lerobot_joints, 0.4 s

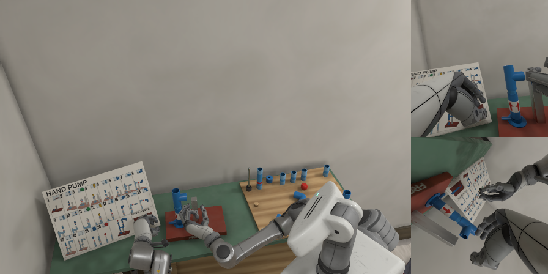R joints 48 25 -81 87 -53 -80 19, 695 -47 192, 79 -59 17, 59 80 10, 37, tips 14 24 134, 25 78 135, 7 77 135, -11 43 71. L joints 31 29 -33 93 26 -27 45, 766 104 140, 37 -58 -72, -86 9 -51, 12, tips 16 -37 134, 26 -64 135, 6 -65 135, -11 -44 71. Torso joints 720. Base. Camera -209 504 1300, 67 -46 -58, -60 -80 -6
{"right_j1.pos": 48.1, "right_j2.pos": 24.6, "right_j3.pos": -81.2, "right_j4.pos": 86.8, "right_j5.pos": -53.1, "right_j6.pos": -79.6, "right_j7.pos": 19.1, "right_grip.pos": 36, "right_thumb_x.pos": 14.3, "right_thumb_y.pos": 24.2, "right_thumb_z.pos": 134.0, "right_index_x.pos": 25.4, "right_index_y.pos": 77.7, "right_index_z.pos": 135.1, "right_middle_x.pos": 7.0, "right_middle_y.pos": 77.4, "right_middle_z.pos": 135.4, "right_ring_x.pos": -10.7, "right_ring_y.pos": 43.5, "right_ring_z.pos": 70.9, "left_j1.pos": 30.6, "left_j2.pos": 29.0, "left_j3.pos": -33.3, "left_j4.pos": 92.5, "left_j5.pos": 25.7, "left_j6.pos": -27.5, "left_j7.pos": 45.0, "left_grip.pos": 11, "left_thumb_x.pos": 16.3, "left_thumb_y.pos": -36.6, "left_thumb_z.pos": 134.1, "left_index_x.pos": 25.5, "left_index_y.pos": -64.4, "left_index_z.pos": 135.5, "left_middle_x.pos": 6.4, "left_middle_y.pos": -65.0, "left_middle_z.pos": 135.2, "left_ring_x.pos": -10.7, "left_ring_y.pos": -43.7, "left_ring_z.pos": 71.0, "t1.pos": 720.4, "forward.pos": 0.0, "left.pos": 0.0, "turn_left.pos": 0.0}

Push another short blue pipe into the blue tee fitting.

{"right_j1.pos": 41.6, "right_j2.pos": 33.4, "right_j3.pos": -74.2, "right_j4.pos": 104.7, "right_j5.pos": -45.6, "right_j6.pos": -85.5, "right_j7.pos": 20.2, "right_grip.pos": 37, "right_thumb_x.pos": 13.7, "right_thumb_y.pos": 23.5, "right_thumb_z.pos": 134.1, "right_index_x.pos": 25.5, "right_index_y.pos": 77.4, "right_index_z.pos": 135.1, "right_middle_x.pos": 7.0, "right_middle_y.pos": 77.8, "right_middle_z.pos": 135.5, "right_ring_x.pos": -10.9, "right_ring_y.pos": 43.5, "right_ring_z.pos": 71.1, "left_j1.pos": 30.6, "left_j2.pos": 28.9, "left_j3.pos": -33.3, "left_j4.pos": 92.4, "left_j5.pos": 25.7, "left_j6.pos": -27.4, "left_j7.pos": 44.9, "left_grip.pos": 12, "left_thumb_x.pos": 16.1, "left_thumb_y.pos": -36.4, "left_thumb_z.pos": 134.1, "left_index_x.pos": 25.5, "left_index_y.pos": -64.5, "left_index_z.pos": 135.5, "left_middle_x.pos": 6.4, "left_middle_y.pos": -65.1, "left_middle_z.pos": 135.3, "left_ring_x.pos": -10.7, "left_ring_y.pos": -43.6, "left_ring_z.pos": 70.3, "t1.pos": 720.9, "forward.pos": 0.0, "left.pos": 0.0, "turn_left.pos": 0.0}
